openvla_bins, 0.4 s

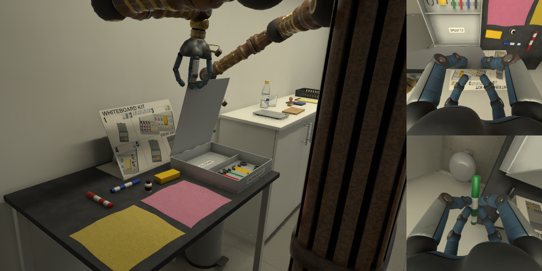R 1 -47 1664, -7 95 31, -89 8 -44, 21, tips 0 -20 177, 22 3 178, 2 21 178, -19 -2 177. L -49 -214 1243, -15 92 36, 13 38 -92, 50, tips 0 35 178, 35 0 179, 0 -35 179, -35 0 179. Base. Camera 560, 6 -95 -30

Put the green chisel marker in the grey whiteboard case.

171 132 123 132 71 111 8 128 128 128 128 127 128 127 128 129 128 129 128 75 109 163 116 133 112 65 128 128 128 128 128 128 128 128 128 128 128 128 128 128 128
